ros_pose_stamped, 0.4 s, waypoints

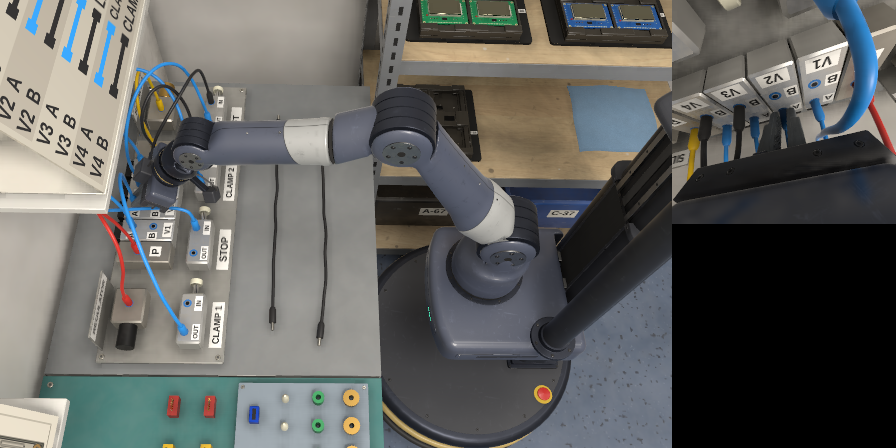R 751 -52 64, 60 0 -80, 1 100 1, 11. Base. Camera 426 545 1073, -4 -48 -88, -100 1 4
pose: {position: {x: 0.7511, y: -0.0520, z: 0.0644}, orientation: {x: 0.006, y: 0.948, z: 0.003, w: 0.317}}
gripper: {position: 0.0112}
base: {forward: 0.0000, left: 0.0000, turn_left: 0.000}

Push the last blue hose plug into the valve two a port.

pose: {position: {x: 0.7510, y: -0.0519, z: 0.0645}, orientation: {x: 0.006, y: 0.949, z: 0.003, w: 0.316}}
gripper: {position: 0.0232}
base: {forward: -0.0001, left: 0.0000, turn_left: 0.000}
